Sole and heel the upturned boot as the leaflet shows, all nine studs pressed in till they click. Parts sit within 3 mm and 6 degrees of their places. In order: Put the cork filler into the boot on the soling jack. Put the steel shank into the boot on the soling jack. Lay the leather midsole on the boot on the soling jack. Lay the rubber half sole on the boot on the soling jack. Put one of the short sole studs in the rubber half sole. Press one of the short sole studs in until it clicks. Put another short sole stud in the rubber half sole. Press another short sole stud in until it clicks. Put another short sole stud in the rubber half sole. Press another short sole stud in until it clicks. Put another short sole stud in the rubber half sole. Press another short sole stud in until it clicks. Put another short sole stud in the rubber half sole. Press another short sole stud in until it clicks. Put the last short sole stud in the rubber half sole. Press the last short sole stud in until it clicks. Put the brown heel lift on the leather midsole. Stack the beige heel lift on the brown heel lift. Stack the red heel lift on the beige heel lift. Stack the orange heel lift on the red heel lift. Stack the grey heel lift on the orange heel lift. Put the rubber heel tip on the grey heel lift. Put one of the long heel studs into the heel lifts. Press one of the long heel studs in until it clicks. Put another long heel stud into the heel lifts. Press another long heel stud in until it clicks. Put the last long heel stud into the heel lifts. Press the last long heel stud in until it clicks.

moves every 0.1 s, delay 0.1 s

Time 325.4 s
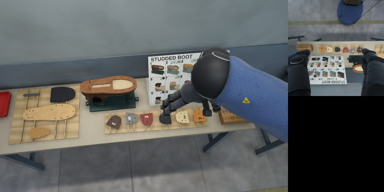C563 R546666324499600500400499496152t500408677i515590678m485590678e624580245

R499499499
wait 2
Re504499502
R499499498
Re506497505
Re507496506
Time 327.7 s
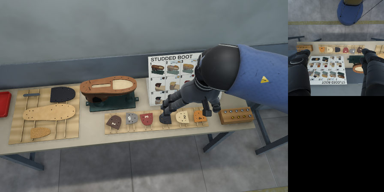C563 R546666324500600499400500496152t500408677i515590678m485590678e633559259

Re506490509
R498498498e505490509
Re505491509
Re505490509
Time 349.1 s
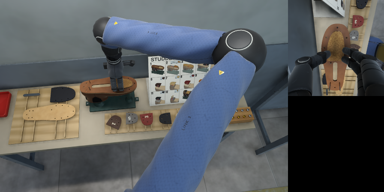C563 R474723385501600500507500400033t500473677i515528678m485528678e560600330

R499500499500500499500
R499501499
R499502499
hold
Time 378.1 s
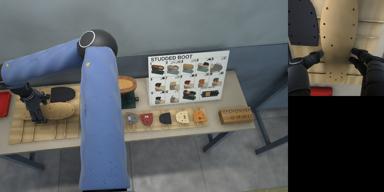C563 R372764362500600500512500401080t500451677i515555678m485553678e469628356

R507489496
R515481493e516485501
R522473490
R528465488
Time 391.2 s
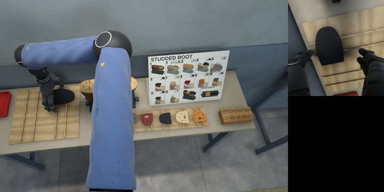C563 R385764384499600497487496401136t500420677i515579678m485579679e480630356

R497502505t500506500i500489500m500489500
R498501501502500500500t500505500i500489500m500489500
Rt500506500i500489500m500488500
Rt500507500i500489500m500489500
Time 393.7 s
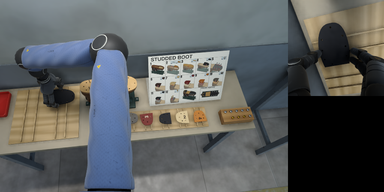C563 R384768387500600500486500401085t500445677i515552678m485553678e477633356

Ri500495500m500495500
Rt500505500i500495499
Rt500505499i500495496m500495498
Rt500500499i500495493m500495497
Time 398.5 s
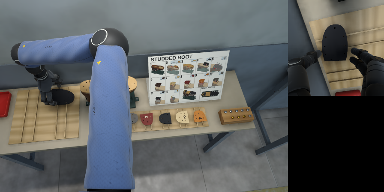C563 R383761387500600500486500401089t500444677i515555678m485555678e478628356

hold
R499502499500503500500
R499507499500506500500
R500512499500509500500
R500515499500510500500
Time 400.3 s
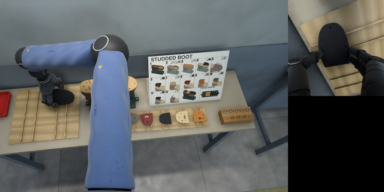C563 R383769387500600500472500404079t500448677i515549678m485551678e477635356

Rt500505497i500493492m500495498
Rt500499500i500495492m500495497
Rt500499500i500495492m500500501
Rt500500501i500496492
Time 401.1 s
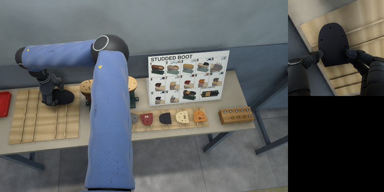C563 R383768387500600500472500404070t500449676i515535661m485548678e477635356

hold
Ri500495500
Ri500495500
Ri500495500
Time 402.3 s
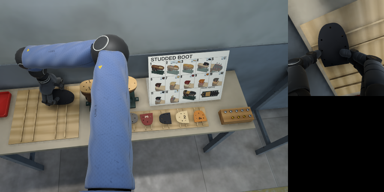C563 R383768387500600500472500404070t500441676i515518660m485548678e477635356

Rt500496500i500495500
Ri500495500
Rt500498500i500495500
Ri500495500
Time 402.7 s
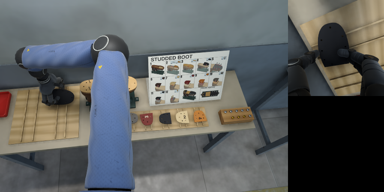C563 R383769387500600500472500404071t500437676i515512660m485548678e477635356

Rt500499500i500495500
Rt500502501i500500499m500498500
Rt500506501i500499499m500495500
Rt500509500i500499498m500493499
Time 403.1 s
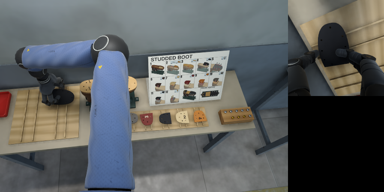C563 R383769387500600500472500404069t500437677i515508660m485548678e477635356

Rt500505500i500499499m500495499
Rt500504500m500495500
R500498499t500503500i500499500m500494500
R500495499t500504500i500498500
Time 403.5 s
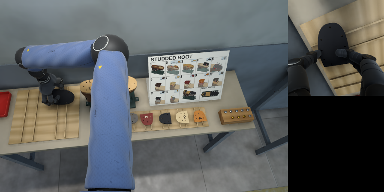C563 R383768387499600500472500404062t500443677i515508658m485546678e477635356

R500489500
R499484499m500497500
R499483499m500498499
R499486499t500495500i500501502m500502495
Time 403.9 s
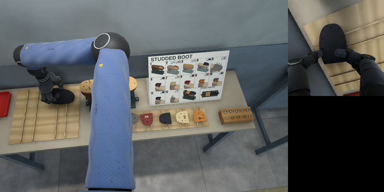C563 R383764387499600501472500404055t500446677i515506658m485541678e478632356

R499491499t500502500m500501493
Rt500504500m500501493
Rt500504499m500498492
Rt500504500m500496493
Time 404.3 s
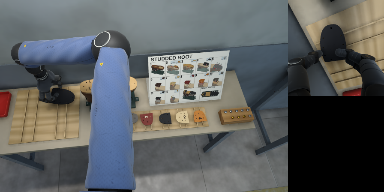C563 R383761387500600500472500404054t500448677i515507660m485541671e479630356

Rt500504500m500496493
Rt500494500m500496493
Rt500489500m500496495
Rt500486500m500496498
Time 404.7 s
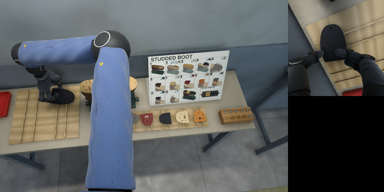C563 R383761387500600500472500404051t500448677i515507660m485535661e479630356

Rt500488500m500496500
Rt500490500m500495500
Rt500486500m500495500
Rt500487500m500495500
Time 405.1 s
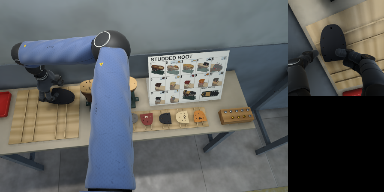C563 R383761387500600500472500404063t500433677i515507660m485530660e479630356

Rt500489500m500495500
Rt500492500m500495500
Rt500494500m500495500
Rt500495500m500495500
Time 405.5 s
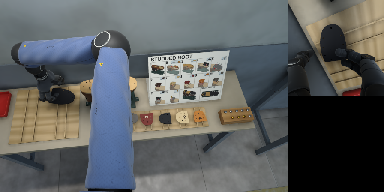C563 R383761387500600500472500404074t500419677i515507660m485524660e479630356

Rt500496500m500495500
Rt500497500m500495500
Rt500498500m500495500
Rt500498500m500495500
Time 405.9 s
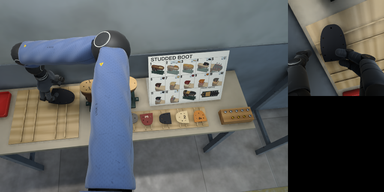C563 R383761387500600500472500404077t500414677i515507660m485519660e479630356

Rm500495500
Rt500501501i500505504m500499504
Rt500522502i500545518m500539517
Rt500529500
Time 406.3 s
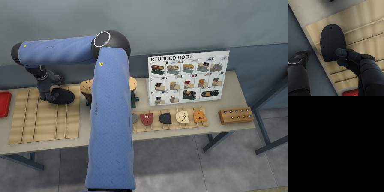C563 R383761387500600500472500404077t500413677i515510663m485515663e479630356

Rt500525499i500540511
Rm500515503
Rt500504499m500506501
Rt500502499i500503500
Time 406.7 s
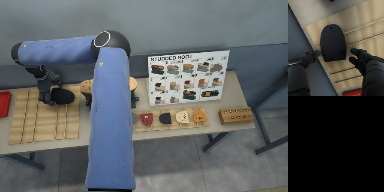C563 R383761387500600500472500404091t500441677i515555678m485555678e479630356

hold
hold
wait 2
R500502500500501500500
R500506500500502500500
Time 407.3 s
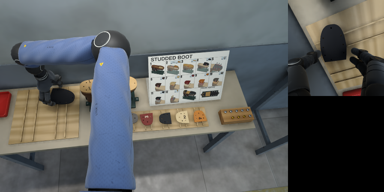C563 R383761387500600500472500404090t500443676i515556678m485556678e479630356

R500512501500503500500
R500515501500503500500
R500513500500502499500
R499508500
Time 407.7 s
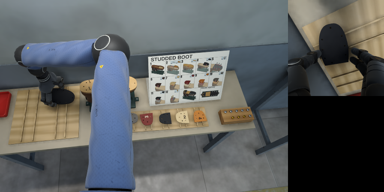C563 R384767387500600500468500405090t500443676i515556678m485556678e478634356

R499503499501501500500
hold
hold
hold
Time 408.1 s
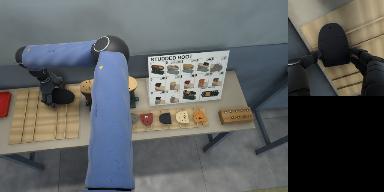C563 R384769388500600501467500406091t500443676i515556678m485556678e478636356

Rt500504500i500496500m500496500
Rt500505500i500495500m500495500
R499499499t500505500
Rt500505500i500495500m500495500
Rt500505500i500495500m500495500
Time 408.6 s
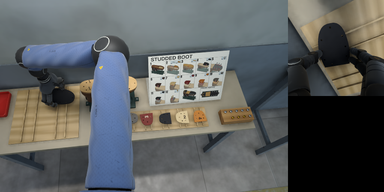C563 R384769388500600501467501406083t500447676i515551678m485552678e478636356

Rt500505500i500495499
Rt500505498i500495496m500495499
Rt500500501i500495494
Rt500500501i500495492m500495498
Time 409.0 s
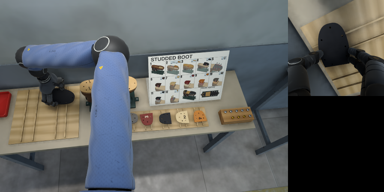C563 R384769388500600501467500406075t500449676i515545676m485550678e478636356

Rt500504500i500499500m500499500
Rt500507499i500500503m500498501
Rt500511498i500498504m500495501
Rt500511498i500495501m500492500
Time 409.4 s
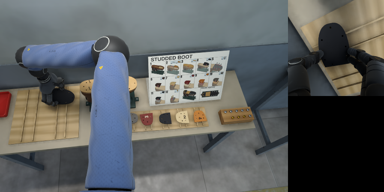C563 R384768388500600501467500406074t500450676i515543674m485549678e478636356

R499496498
R499492498m500490499
R499486499t500508499
R500482500
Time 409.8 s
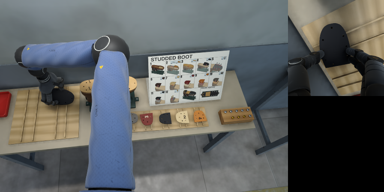C563 R384767388500600500467500406068t500454675i515539675m485549678e478635356

R500484500t500505498i500499498m500496500
R499489499
R499494498t500498493i500501493m500500493
R499497499t500497493i500501493
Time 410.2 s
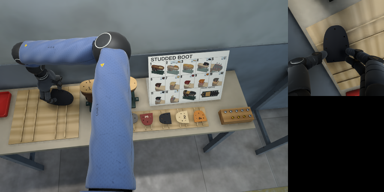C563 R384761388500600501467501406055t500462673i515538673m485541677e479632356

Rt500498493i500500493m500500493
Rt500501494i500498493m500498493
Ri500496493m500497492
Ri500496495m500496492
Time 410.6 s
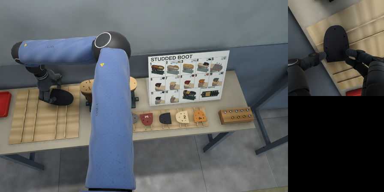C563 R384761388500600500467500406054t500461665i515536664m485538668e479631356

Rt500501497i500496498m500496494
Rt500502496i500496500m500495497
Rt500504496i500495500m500495498
Rt500504498i500495500
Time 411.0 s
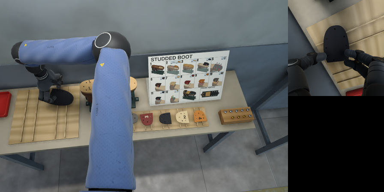C563 R384761388500600500467500406047t500463660i515531660m485533661e479631356

Rt500504500i500495500m500495500
Rt500503500i500495500m500495500
Rt500503500i500495500m500495500
Rt500506500i500495500m500495500
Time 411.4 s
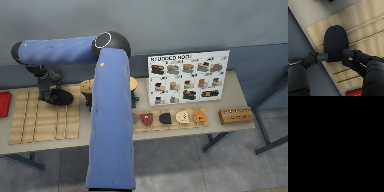C563 R384761388500600500467500406037t500467659i515526660m485528660e479631356

Ri500495500m500495500
Rt500505500i500495500m500495500
Rt500504500i500495500m500495500
Rt500504500i500495500m500495500
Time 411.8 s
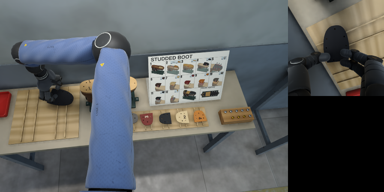C563 R384761388500600500467500406026t500473659i515520660m485522660e479631356

Rt500504500i500495500m500495500
Rt500505500i500495500m500495500
Rt500505500i500495500m500495500
Rt500505499i500495500m500495500
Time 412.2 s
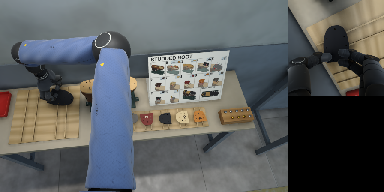C563 R384761388500600500467500406015t500478659i515514660m485516660e479631356

Rt500498499i500509500m500506500
Rt500488500i500518500m500516500
Rt500482503i500525506m500525506
Rt500481512i500524516m500523516
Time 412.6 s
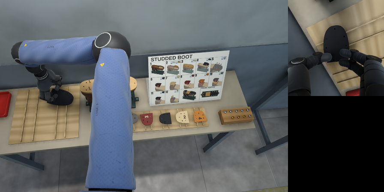C563 R384761388500600500467500406027t500474659i515523661m485523660e479631356

Rt500474517i500528516m500528517
Rt500479514
Ri500513504m500512504
Ri500505501m500505501
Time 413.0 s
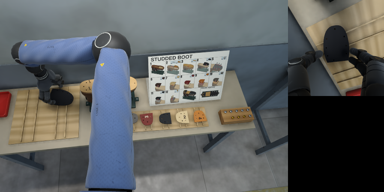C563 R384761388500600500467500406085t500446676i515553677m485553678e479631356

hold
Rt500499499
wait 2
R498501499t500492500i500508500m500508500
R497504499500499500500t500490500i500510500m500510500
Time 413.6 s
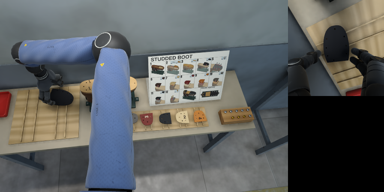C563 R384761388500600500467500406091t500443676i515556678m485556678e479631356

R497507499
R496508499500499500500
R496508499500498500500
R496507499
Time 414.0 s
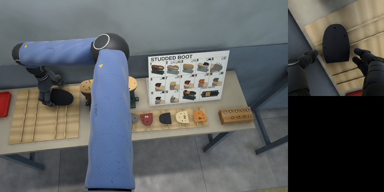C563 R382765388500600500468500405110t500433677i515565678m485565678e477634356

R497509499
R497510498
R498511498500499500500
R499510499
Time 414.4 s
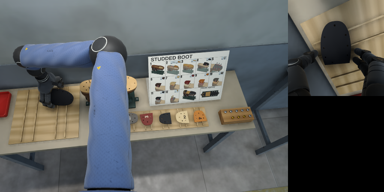C563 R381769388500600500469500405110t500433677i515565678m485565678e476636356

R500506499
hold
hold
Rt500508500i500496500m500496500
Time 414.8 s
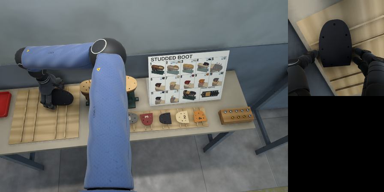C563 R381771388500600499470499405110t500433677i515565678m485566678e475638356

Rt500509500i500495500m500495500
Rt500507500i500495500
Rt500498500i500494500m500495500
Rt500496500i500494500m500495500
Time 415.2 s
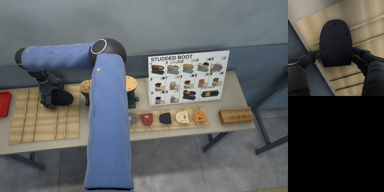C563 R381771387500600499470499405102t500438677i515562678m485563678e475638356

Rm500495500
Ri500494500m500494500
Ri500494500m500494500
Ri500494500
Ri500494500m500494500
Ri500494501m500494501
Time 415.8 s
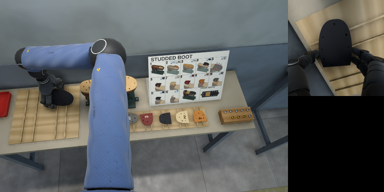C563 R381771387500600499470499405101t500435676i515558677m485559678e475638356

Ri500494501
Rm500494500
Rm500495500
Ri500495500m500500499
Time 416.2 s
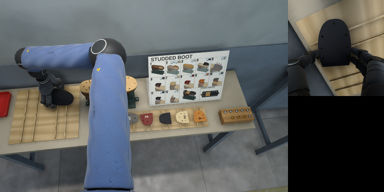C563 R381771387499600499470499405099t500435676i515555678m485556678e475638356

Rm500502500
hold
Ri500499500
Rt500509500i500496500m500495500
Rt500514500i500492500m500491500
Rt500517500i500489500m500488500
Rt500514500i500488500
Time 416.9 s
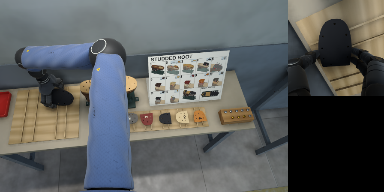C563 R381771387500600499470499405096t500438676i515556678m485557678e475638356

Rm500487500
R500496500
R500492500
R499486499
R499482497
